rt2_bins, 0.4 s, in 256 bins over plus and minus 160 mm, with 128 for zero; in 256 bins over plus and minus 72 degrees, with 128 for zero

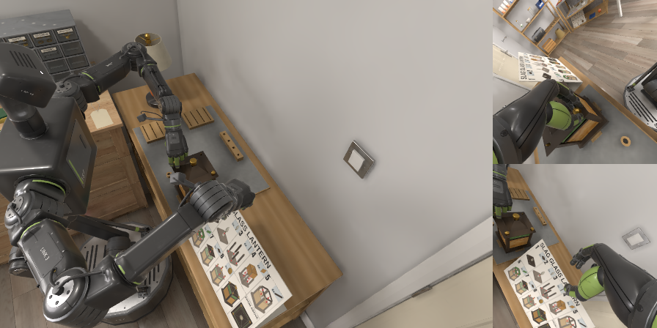R 523 -261 433, 0 1 -100, 65 76 1, 41, tips 15 19 124, 24 75 126, 6 75 125, -10 41 66, -22 39 59. L 363 94 202, 0 0 -100, -9 100 0, 8, tips 15 -33 125, 24 -55 125, 6 -58 126, -10 -40 60, -20 -38 54. Base. Camera 443 -654 1130, 17 60 -78, 98 -17 8

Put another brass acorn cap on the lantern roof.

0 128 128 128 128 128 128 145 128 128 128 128 128 128 128 128 128 128 128 128 128 128 128 128 128 128 128 128 128 225 128 140 131 129 122 129 128 121 130 128 128 128 128 128 128 128 128 128
